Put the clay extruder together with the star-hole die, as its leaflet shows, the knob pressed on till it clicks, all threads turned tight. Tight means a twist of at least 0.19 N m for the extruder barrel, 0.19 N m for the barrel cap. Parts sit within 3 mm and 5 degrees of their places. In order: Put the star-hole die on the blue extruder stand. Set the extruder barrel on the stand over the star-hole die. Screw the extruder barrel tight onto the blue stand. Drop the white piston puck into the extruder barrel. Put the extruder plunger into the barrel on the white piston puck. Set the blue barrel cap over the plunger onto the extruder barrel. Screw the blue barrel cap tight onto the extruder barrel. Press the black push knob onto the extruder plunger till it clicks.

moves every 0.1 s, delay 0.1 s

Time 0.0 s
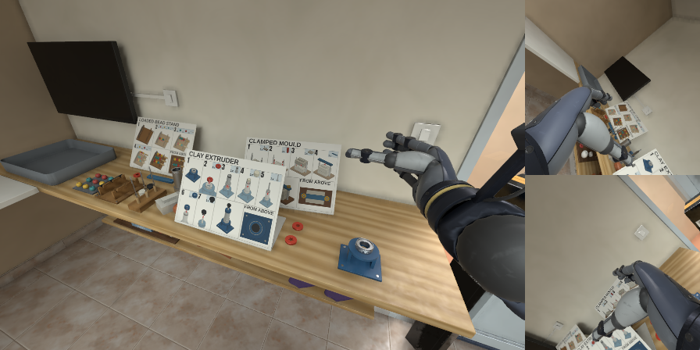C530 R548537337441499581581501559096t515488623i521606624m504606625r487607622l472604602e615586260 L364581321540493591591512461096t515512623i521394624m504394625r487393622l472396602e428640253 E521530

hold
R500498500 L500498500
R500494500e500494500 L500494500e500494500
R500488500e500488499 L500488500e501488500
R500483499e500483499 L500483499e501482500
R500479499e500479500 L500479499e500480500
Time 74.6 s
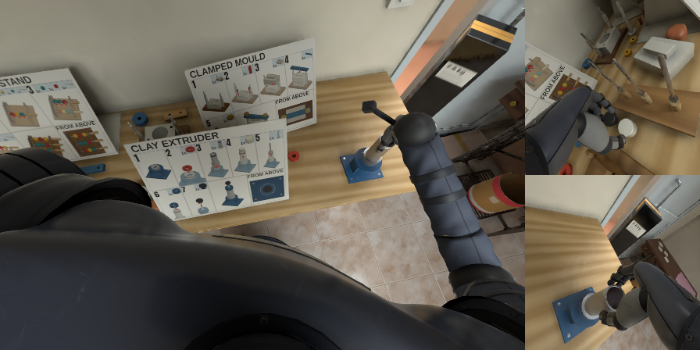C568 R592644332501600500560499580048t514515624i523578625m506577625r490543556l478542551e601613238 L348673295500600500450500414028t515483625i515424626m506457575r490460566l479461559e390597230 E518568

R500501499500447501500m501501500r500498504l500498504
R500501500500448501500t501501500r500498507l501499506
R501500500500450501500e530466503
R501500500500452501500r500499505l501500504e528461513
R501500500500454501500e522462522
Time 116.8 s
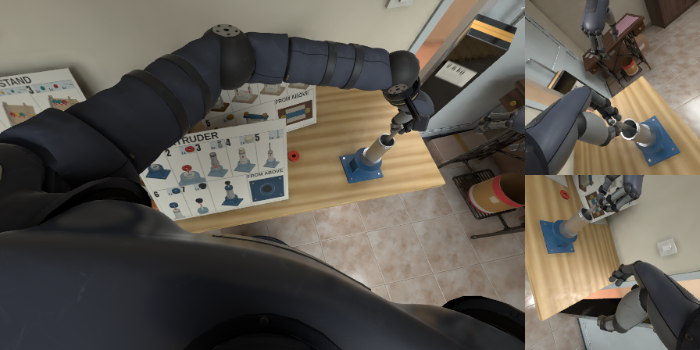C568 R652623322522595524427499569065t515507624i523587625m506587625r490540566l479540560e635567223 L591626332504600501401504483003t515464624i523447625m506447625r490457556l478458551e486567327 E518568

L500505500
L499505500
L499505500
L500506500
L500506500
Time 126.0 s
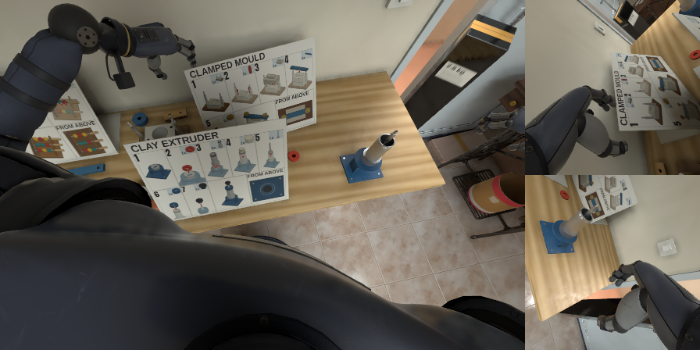C568 R652623322522595524427499569065t515507624i523587625m506587625r490540566l479540560e635567223 L444610368499595533414516452065t515493624i524414626m506413625r490460566l478461560e380585280 E518568

L454527511501496503500
L454529511501496503500
L455530510500496503500
L457533510500496503500
L459535510500496502500
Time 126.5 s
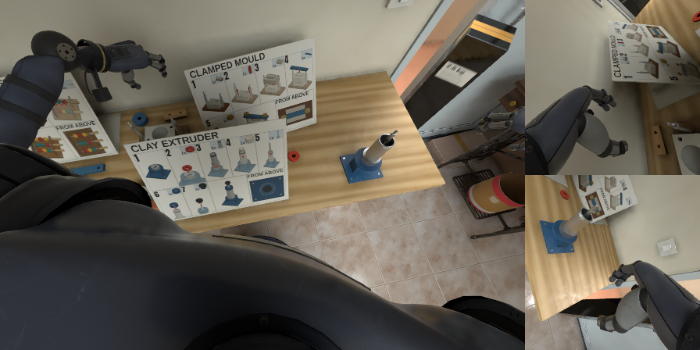C568 R652623322522595524427499569065t515507624i523587625m506587625r490540566l479540560e635567223 L418625374492594533417512446065t515493624i524414626m506413625r490460566l478461560e379588272 E518568

L461537510500496502500
L462538509501495503500
L464541508501495503500
L467543508500496504500
L469544508500496506500
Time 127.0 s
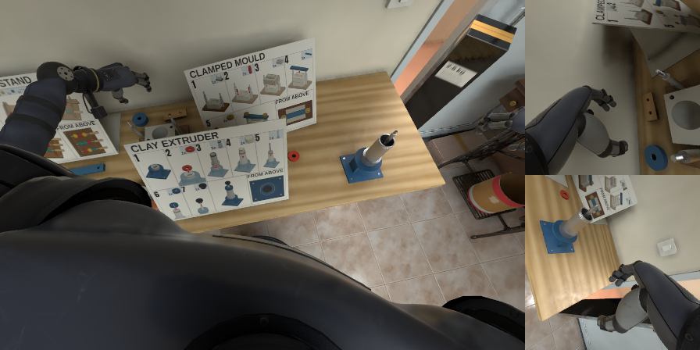C568 R652623322522595524427499569065t515507624i523587625m506587625r490540566l479540560e635567223 L397647379486594532421509439065t515493624i524414626m506413625r490460566l478461560e384594273 E518568

L472544507500495506500
L476541506500496505500
L480536505500496505500
L485530504500497504500
L489523503500498503500
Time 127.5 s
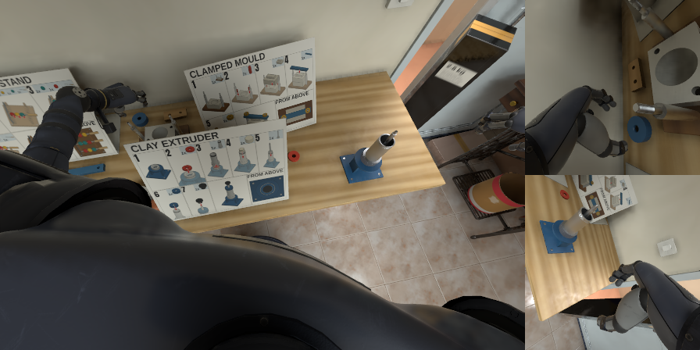C568 R652623322522595524427499569065t515507624i523587625m506587625r490540566l479540560e635567223 L382669383475592530426501433065t515493624i524414626m506413625r490460566l478461560e392601281 E518568

L494512502
hold
hold
hold
L500508500
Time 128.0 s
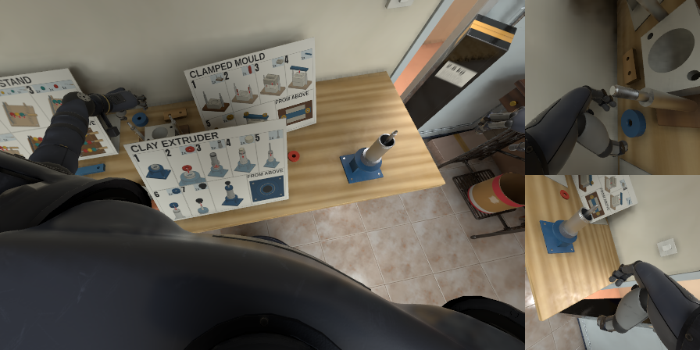C568 R652623322522595524427499569065t515507624i523587625m506587625r490540566l479540560e635567223 L380674384473591530426500432065t515493624i524414626m506413625r490460566l478461560e395602284 E518568

L500517500
L501519500
L501516500
L500514499
L500511499
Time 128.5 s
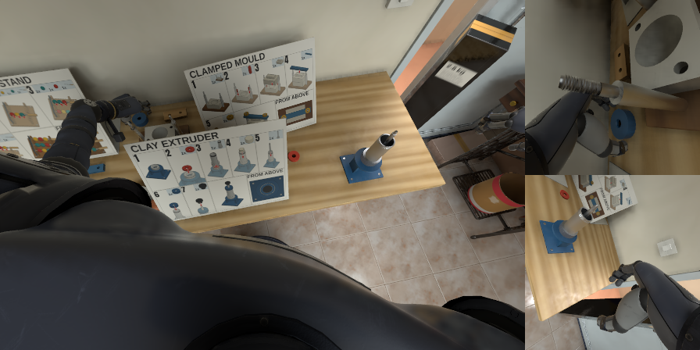C568 R652623322522595524427499569065t515507624i523587625m506587625r490540566l479540560e635567223 L380682383473591530426500432065t515493624i524414626m506413625r490460566l478461560e400604288 E518568

L500506500500499500500
L500502500
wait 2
Lt500496500i500504500m500504500
Lt500495500m500505500
Lt500495500i500505500
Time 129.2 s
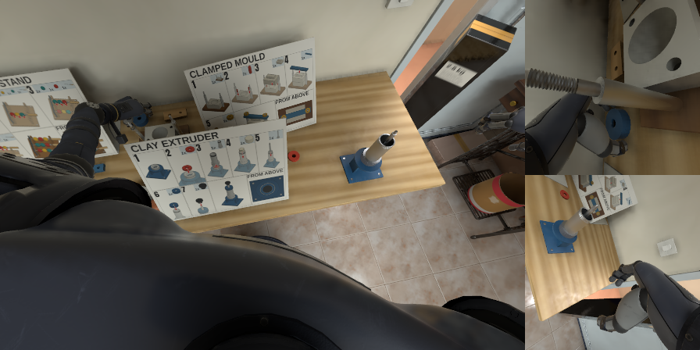C568 R652623322522595524427499569065t515507624i523587625m506587625r490540566l479540560e635567223 L380684383472591530427500432064t515493624i524414626m506414625r490460566l478461560e402605290 E518568

Lt500495500i500505500m500505500
Lt500496500i500505500m500505500
Lt500496500i500505500m500505500
Lt500501500i500501500m501500500
Lt501492499i499503499m500503499r500500499l500499499
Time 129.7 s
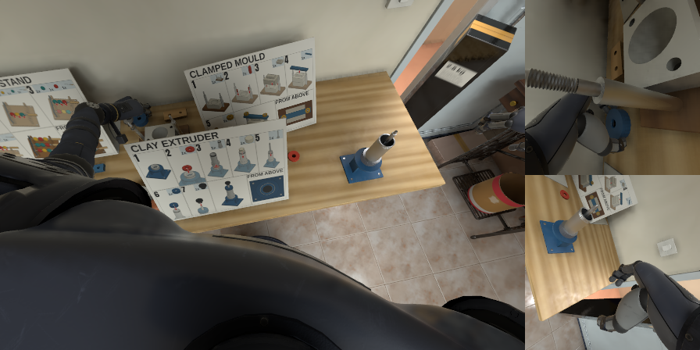C568 R652623322522595524427499569065t515507624i523587625m506587625r490540566l479540560e635567223 L380684383472591530427500432052t515488624i524421626m506421625r490460566l478461560e402605290 E518568

Lt501484498i499506499m500506499r500500497l501500497
Lt502478497i499509499m500509498
L500498500i499510499m500509498r500500497l501499497
L503488499500501500500t501479497i499512499m500511498r500500497l501499497
L506477498501503499500
